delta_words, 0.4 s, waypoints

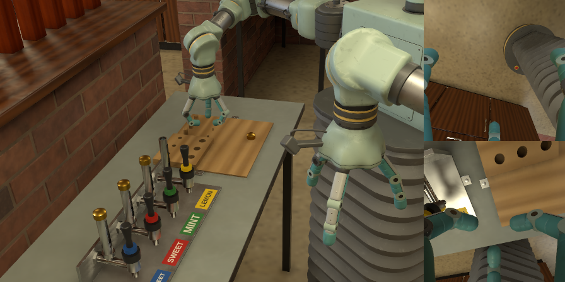R -58 685 1265, -1 100 0, 91 1 42, 43, tips 0 -30 133, 25 14 133, -26 14 132. L 178 495 622, 0 100 0, -50 0 87, 142, tips 0 82 147, 71 -41 147, -71 -41 147. Base. Camera 849, -3 51 86, 100 6 0

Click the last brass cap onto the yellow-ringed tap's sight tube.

R right 95 down 82 away 126 tipaway 0 close 1t500500500i500500500m500500500 L right 0 B500500500
